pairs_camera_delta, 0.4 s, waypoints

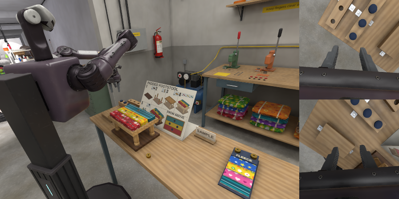R -268 -70 1148, 10 91 41, 99 -8 -7, 46. L -290 -131 1308, 29 89 34, -29 42 -86, 46. Base. Camera 589, -10 -91 -41

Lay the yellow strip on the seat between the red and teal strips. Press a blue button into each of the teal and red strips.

R: position x=+76 y=+63 z=+87 rotation rx=+0.1 ry=+0.4 rz=+0.5 | L: position x=+25 y=+111 z=+28 rotation rx=-0.2 ry=+0.4 rz=+0.4 | base forward=+0 left=+0 turn_left=+0.0
